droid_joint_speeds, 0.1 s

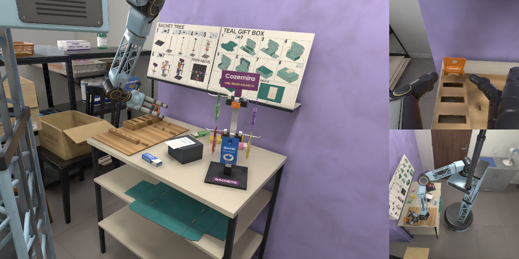R joints -49 94 29 82 31 -69 58, 464 707 99, 76 42 -50, 49 -87 1, 71, tips 0 -49 176, 30 122 159, 0 46 178, -30 124 157. Torso joints 830. Base. Camera 111 -694 552, 39 84 -37, 92 -39 7

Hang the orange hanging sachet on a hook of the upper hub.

[0.00, 0.03, -0.01, -0.08, 0.00, 0.06, -0.02, 0.53, 0.000, 0.000, 0.000, 0.000, 0.000, 0.000, 0.000, 0.000, 0.000, 0.000, 0.000, 0.000, 0.000, 0.000, 0.000, 0.00]
